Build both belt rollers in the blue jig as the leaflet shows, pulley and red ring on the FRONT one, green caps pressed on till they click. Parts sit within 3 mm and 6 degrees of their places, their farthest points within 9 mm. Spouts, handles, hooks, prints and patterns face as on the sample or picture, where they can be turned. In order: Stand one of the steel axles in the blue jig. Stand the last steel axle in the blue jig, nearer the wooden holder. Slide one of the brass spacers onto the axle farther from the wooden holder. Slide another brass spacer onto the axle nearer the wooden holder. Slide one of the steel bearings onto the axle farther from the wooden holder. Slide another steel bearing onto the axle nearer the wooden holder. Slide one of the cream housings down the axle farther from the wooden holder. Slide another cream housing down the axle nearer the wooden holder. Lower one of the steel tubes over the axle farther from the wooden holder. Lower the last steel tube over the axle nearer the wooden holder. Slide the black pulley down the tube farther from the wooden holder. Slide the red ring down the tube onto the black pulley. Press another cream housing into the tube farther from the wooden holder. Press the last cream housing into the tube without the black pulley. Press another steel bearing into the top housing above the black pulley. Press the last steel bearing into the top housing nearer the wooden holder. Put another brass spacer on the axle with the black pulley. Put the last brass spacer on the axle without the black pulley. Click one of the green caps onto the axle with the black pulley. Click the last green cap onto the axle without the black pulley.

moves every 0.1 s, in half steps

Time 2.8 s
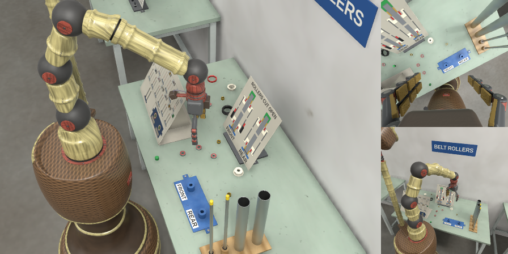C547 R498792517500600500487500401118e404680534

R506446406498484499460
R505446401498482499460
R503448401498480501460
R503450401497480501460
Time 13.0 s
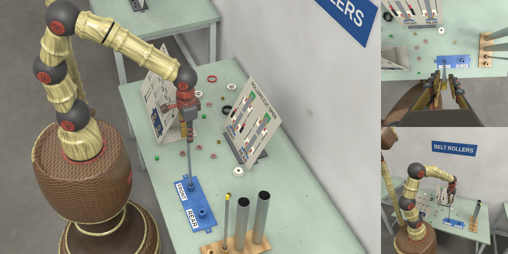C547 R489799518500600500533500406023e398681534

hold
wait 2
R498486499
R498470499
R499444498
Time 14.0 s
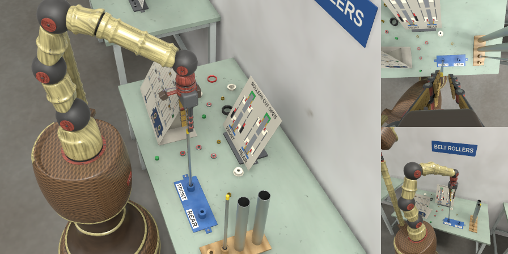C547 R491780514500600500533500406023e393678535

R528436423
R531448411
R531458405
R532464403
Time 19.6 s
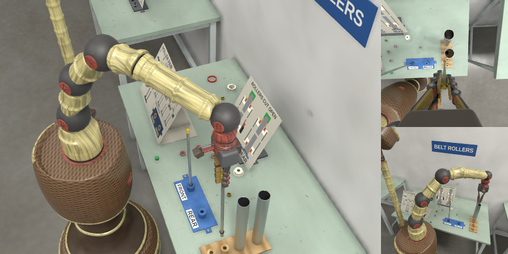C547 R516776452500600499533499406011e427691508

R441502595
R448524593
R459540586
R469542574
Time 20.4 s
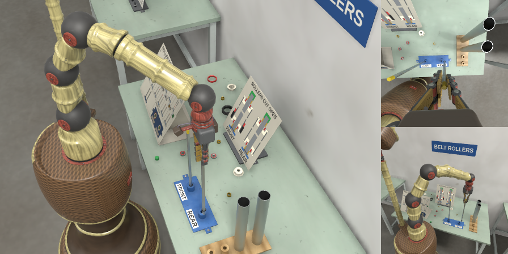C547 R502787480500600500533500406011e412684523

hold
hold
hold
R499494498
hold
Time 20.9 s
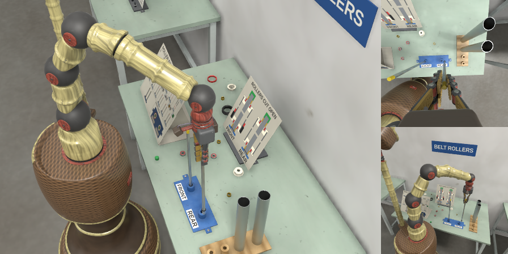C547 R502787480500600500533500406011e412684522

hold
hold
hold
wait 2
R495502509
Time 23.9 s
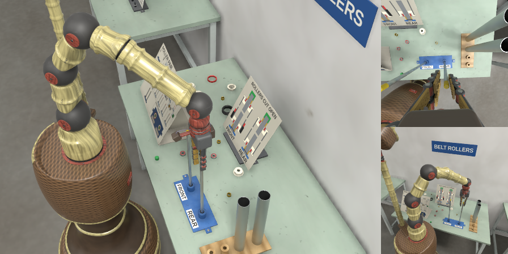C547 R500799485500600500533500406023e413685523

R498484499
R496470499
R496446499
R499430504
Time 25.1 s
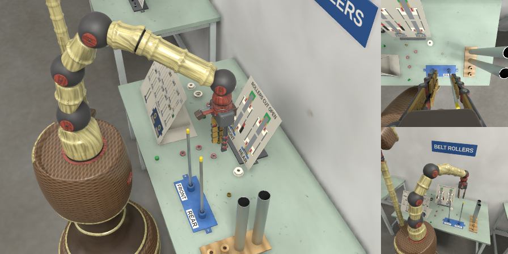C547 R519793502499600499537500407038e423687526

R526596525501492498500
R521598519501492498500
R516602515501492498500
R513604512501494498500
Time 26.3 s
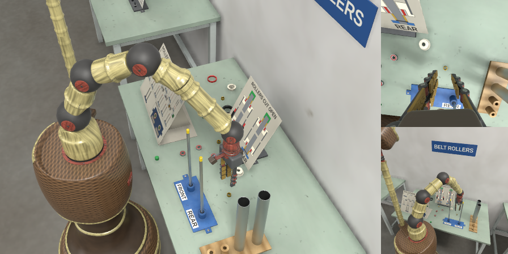C547 R529860510499600500549500413038e456714524

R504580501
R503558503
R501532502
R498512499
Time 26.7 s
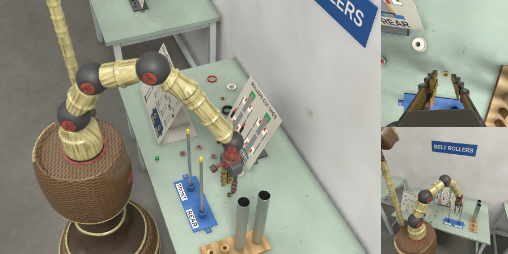C547 R530871511499600500549500413038e462722523

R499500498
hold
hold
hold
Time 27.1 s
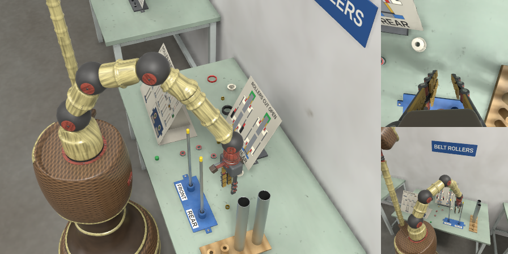C547 R530872511500600500549500413038e462722523

R497498491
R496498480
R494504471
R495514469
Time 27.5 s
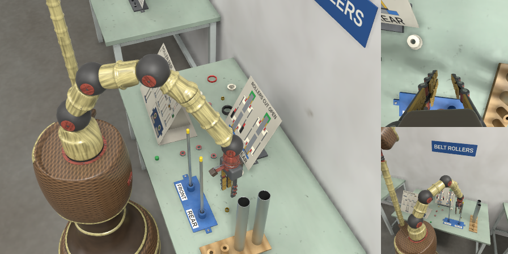C547 R529873506500600500549500413038e462723521

R494532479
R496544493500500500487
R496538499
R498522499
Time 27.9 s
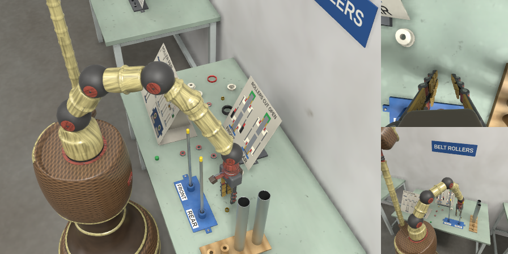C547 R529880505499600500549501413038e465728519

R498508499
hold
hold
R498496499500500500489
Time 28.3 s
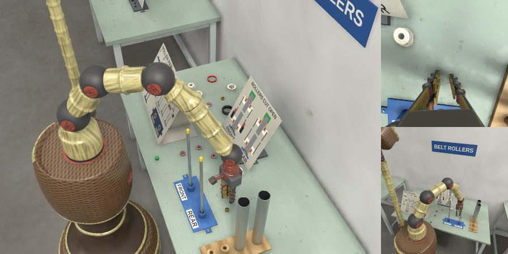C547 R529882505500600500549500413025e466729519

hold
hold
hold
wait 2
R499486496500500500524
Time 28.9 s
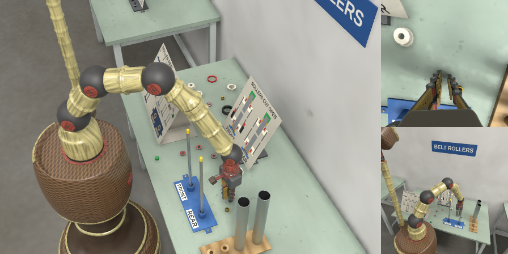C547 R529882505500600500549500413014e466729519

R500474494500498500500
R505454497498490501500
R508440502496482505500
R509430499495476509500
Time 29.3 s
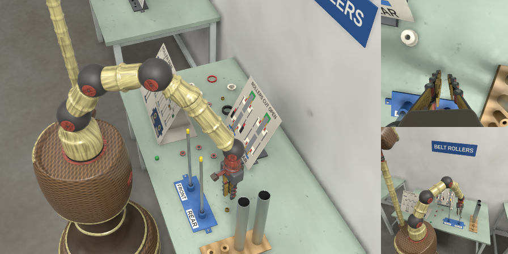C547 R530875504499600499553500415018e464725520

R508430488493472510500
R497444468493472508500
R483466453493474508500
R476498449494478506500
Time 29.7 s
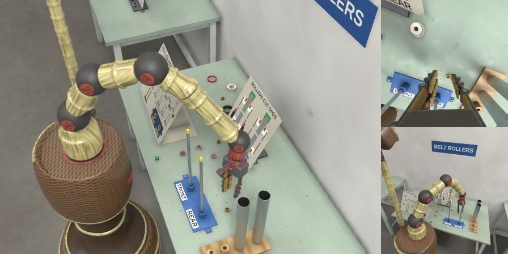C547 R530862498493599493570500429038e461720520

R478524456494484505500
R484540472497492503500
R493540488
R497528495
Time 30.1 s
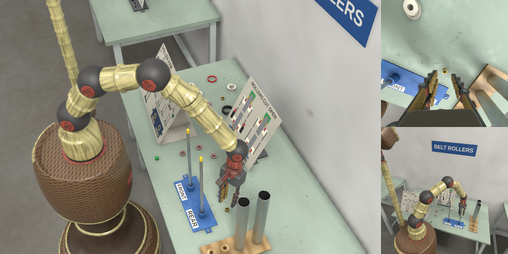C547 R527870492491599490576501435038e463724517

R498510499
hold
R498496499
hold
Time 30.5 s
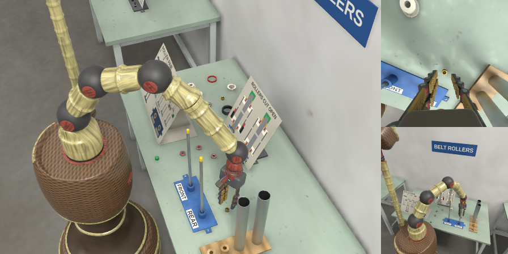C547 R527871492491599490576500434038e464725516

R498498499
R498498499
R498506499
R496516499
R496532499
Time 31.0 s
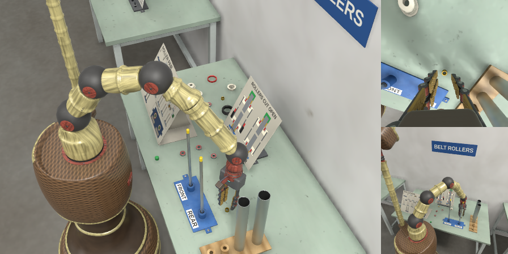C547 R527873492491599490575500434038e465727516

R499542498500498500487
R497538497
R496524499
R498508499
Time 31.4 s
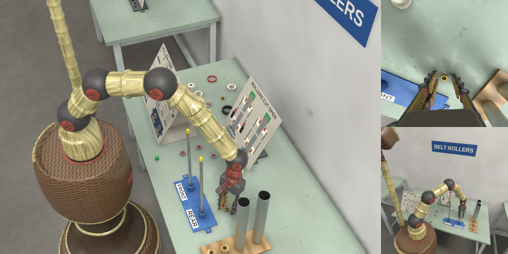C547 R526881491490599490576501435038e468732515

hold
hold
R501502498499502497481
hold
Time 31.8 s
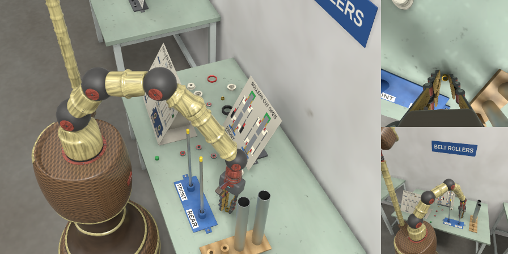C547 R526881492490599491576501435019e468732515

R499502497498500499500
hold
R498502499498500499500
R498502499498500499496
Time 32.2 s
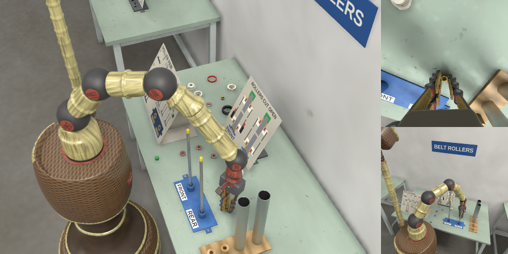C547 R526881492491599490576501435017e468732515

Re511502499
hold
hold
R499488498
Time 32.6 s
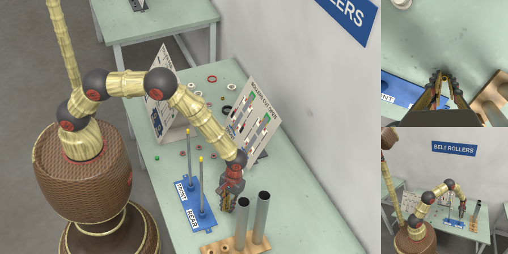C547 R526881492491599490576501435017e468732515

R498470499
R499440502
R501412504500502500500
R504394507500506500500
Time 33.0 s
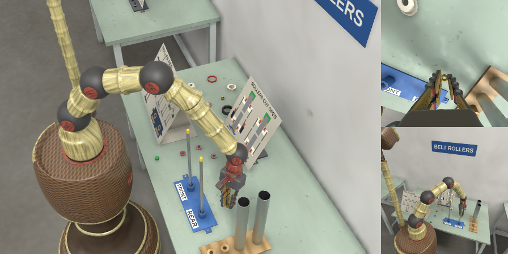C547 R527871492491599489576500435017e464724517

R503388509500508500500
R501386511501510502500
R498386514501512502500
R495386515502514501500
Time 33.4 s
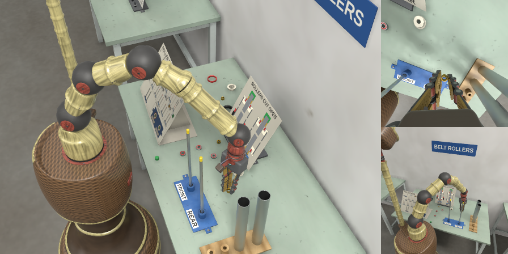C547 R527847494491599490571500429017e455711520

R491386514500514500500
R487386515499514502500
R487386515501514502500
R485388516501516502500
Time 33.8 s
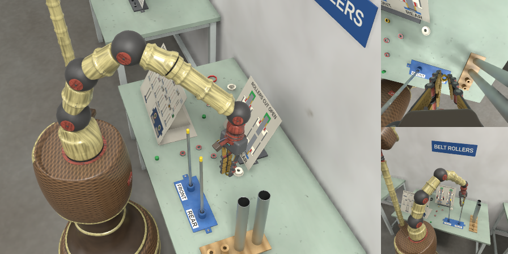C547 R526824498490599491563499422017e444701523

R482388517501516502500
R480388519502514501500
R475388520500512500500
R470392524499512502500
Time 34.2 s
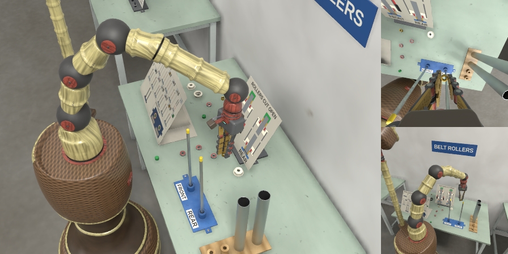C547 R522800502489599492555499416017e433692527

R465394527501512502500
R456400533501508502500
R447408536502504501500
R431428546
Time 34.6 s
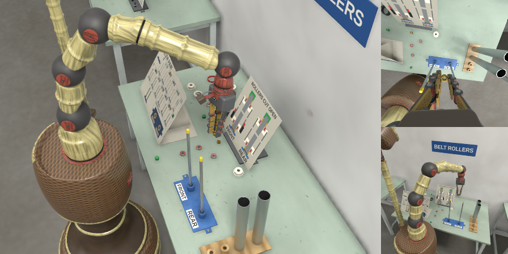C547 R513780509489599493549499413017e420685531

R420448551
R420484549
R428512543
R454528528
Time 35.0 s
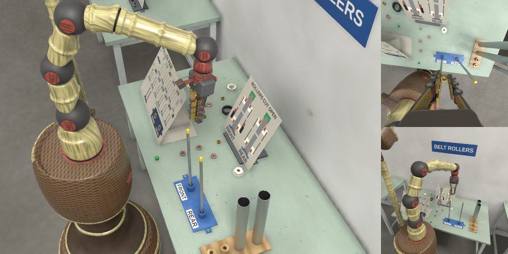C547 R497775519489599493549499413017e404680535

R478526512
R491516501
hold
hold
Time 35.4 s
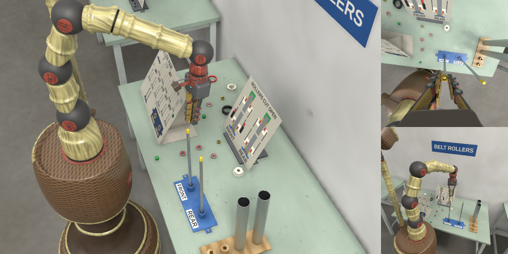C547 R494779521488599494549500413017e402680535

hold
hold
hold
R499498498
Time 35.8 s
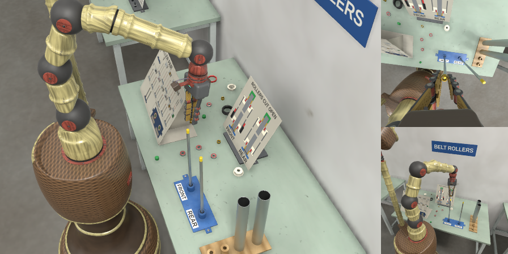C547 R494779521488599494549500413017e402680535

hold
R497498497
hold
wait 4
R491504495
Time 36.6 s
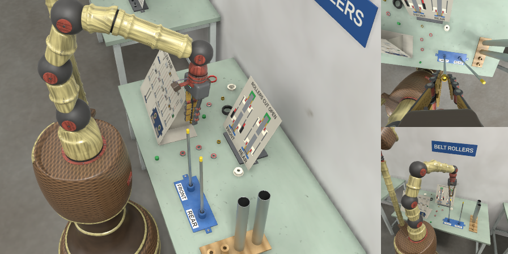C547 R494779521488599494549500413017e402680535

R486510491
R479520485
R478524485
R483522488
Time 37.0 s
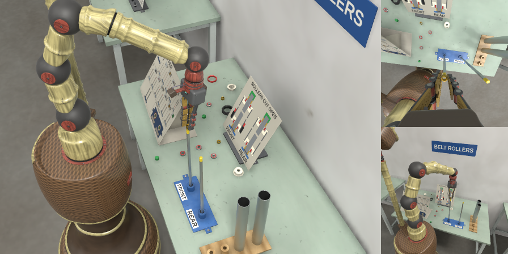C547 R490784518488599494549500413017e401680535

R492514493
R497510497
R496510499
R496506499
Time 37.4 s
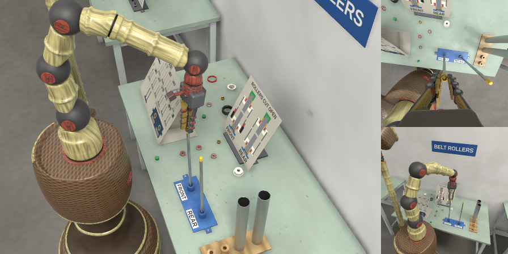C547 R490787518488599494549500413017e401680535

hold
hold
R499506498
R499516498
R496518499501500498500
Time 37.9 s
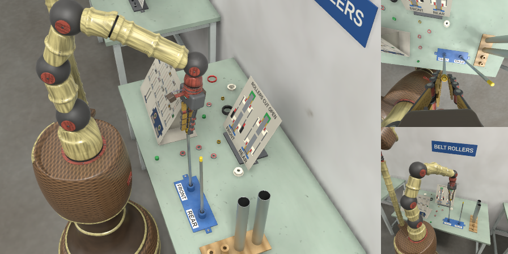C547 R490789518488599494549500413017e402680535

R496510499502500492500
R495502496507500485500
R493500496513500479500
R493500496516500474500
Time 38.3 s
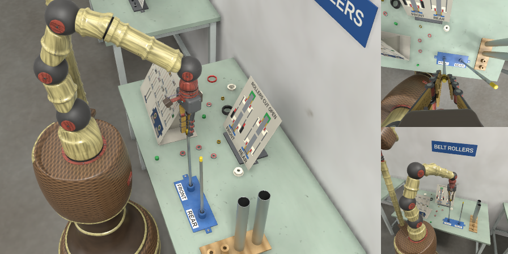C547 R489792518497600498549500413017e396680535

R493500496517500472500
R493500496516500469500
R493500496516500469500
R493500496518500470500
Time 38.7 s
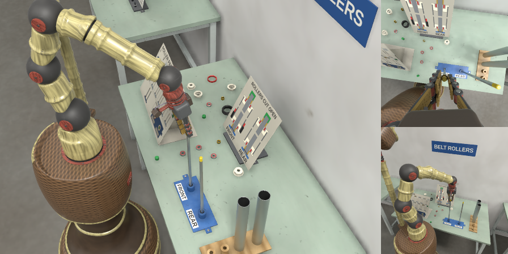C547 R488792517519597511549500413017e384679536

R493500496517500472500
R494498494515500473500
R495498496511500476500
R497498497507500483500
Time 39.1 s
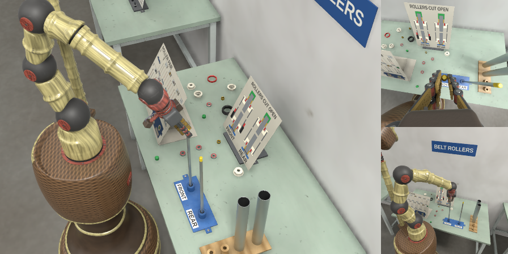C547 R487793517538590522549500413017e377681539

R497498497505500491490
R499502498500500500500
R498504499496500505500
R499510502495500509500
